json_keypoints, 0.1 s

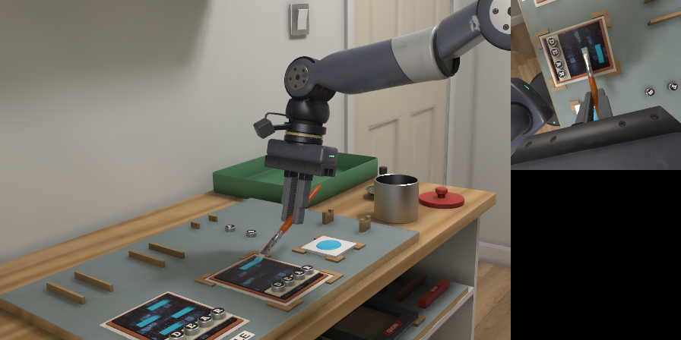R 453 -127 89, 13 21 -97, 90 -43 2, 11. Camera 297 832 414, 21 -95 -25, -98 -21 -4
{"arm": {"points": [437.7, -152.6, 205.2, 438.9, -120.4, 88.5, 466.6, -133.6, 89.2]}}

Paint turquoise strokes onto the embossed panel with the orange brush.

{"arm": {"points": [459.4, -123.7, 195.5, 465.7, -93.1, 79.2, 484.0, -101.8, 79.6]}}
